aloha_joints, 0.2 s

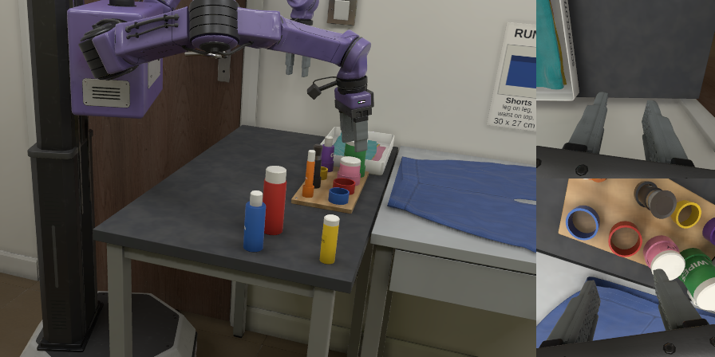R joints 115 36 58 79 -46 -81 42, 624 -220 138, 17 6 -98, -28 96 1, 60. L joints 154 17 13 97 -3 -73 99, 518 244 212, 0 0 -100, -88 47 0, 40. Torso joints 697. Base. Camera 367 -1539 517, 5 94 -34, 100 -2 7
[2.692, 0.290, 0.234, 1.690, -0.050, -1.279, 1.730, 0.43, 2.001, 0.632, 1.007, 1.375, -0.811, -1.408, 0.738, 0.64, 0.697, 0.000, 0.000, 0.000]

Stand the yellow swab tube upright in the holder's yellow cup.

[2.693, 0.290, 0.234, 1.691, -0.051, -1.279, 1.730, 0.43, 2.042, 0.760, 0.972, 1.437, -0.826, -1.443, 0.747, 0.63, 0.696, 0.000, 0.000, 0.000]
